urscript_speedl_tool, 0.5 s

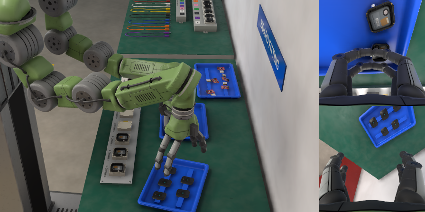R 61 831 987, 0 100 0, 74 0 68, 126, tips 18 -74 147, 18 74 147, -18 74 147, -18 -74 147. L 46 1073 1449, 0 100 0, -10 0 -99, 0, tips 18 7 130, 18 -7 130, -18 -5 129, -18 7 129. Base. Camera 1883, 0 55 83, 100 0 0

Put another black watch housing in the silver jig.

speedl(in_tool([0.000, 0.000, 0.000, 0.00, 0.00, 0.00]), a=5) # right
rq_move(0) # right
set_thumb([0.000, 0.000, 0.000]) # right
set_index([0.000, 0.000, 0.000]) # right
set_middle([0.000, 0.000, 0.000]) # right
set_ring([0.000, 0.000, 0.000]) # right
speedl(in_tool([-0.001, 0.000, -0.075, 0.00, 0.00, 0.00]), a=5) # left
rq_move(255) # left
set_thumb([0.000, 0.000, 0.000]) # left
set_index([0.000, 0.000, 0.000]) # left
set_middle([0.000, 0.000, 0.000]) # left
set_ring([0.000, 0.000, 0.000]) # left
set_base([0.000, 0.000, 0.000])
